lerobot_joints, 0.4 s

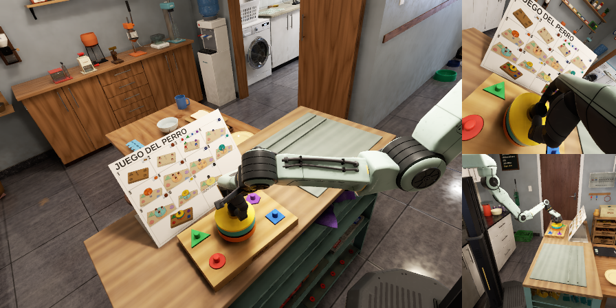R joints -32 27 80 -34 -90 63, 666 239 1013, 1 1 -100, 81 -59 0, 15, tips 23 33 129, 23 79 130, 8 54 76, -13 52 68. Torso joints 809. Base. Camera 388 665 1590, 42 -69 -59, -89 -43 -13
{"j1.pos": -31.8, "j2.pos": 27.3, "j3.pos": 79.5, "j4.pos": -33.7, "j5.pos": -90.4, "j6.pos": 62.8, "grip.pos": 13, "thumb_x.pos": 22.7, "thumb_y.pos": 32.5, "thumb_z.pos": 128.7, "index_x.pos": 23.2, "index_y.pos": 78.6, "index_z.pos": 130.4, "middle_x.pos": 8.2, "middle_y.pos": 53.9, "middle_z.pos": 76.2, "ring_x.pos": -13.4, "ring_y.pos": 52.1, "ring_z.pos": 67.7, "t1.pos": 809.1, "forward.pos": 0.0, "left.pos": 0.0, "turn_left.pos": 0.0}

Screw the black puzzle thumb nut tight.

{"j1.pos": -33.6, "j2.pos": 37.3, "j3.pos": 62.1, "j4.pos": -37.7, "j5.pos": -103.1, "j6.pos": 92.0, "grip.pos": 12, "thumb_x.pos": 22.5, "thumb_y.pos": 32.5, "thumb_z.pos": 128.7, "index_x.pos": 23.2, "index_y.pos": 78.5, "index_z.pos": 130.3, "middle_x.pos": 8.2, "middle_y.pos": 53.4, "middle_z.pos": 76.9, "ring_x.pos": -13.4, "ring_y.pos": 52.2, "ring_z.pos": 67.7, "t1.pos": 809.0, "forward.pos": 0.0, "left.pos": 0.1, "turn_left.pos": 0.0}
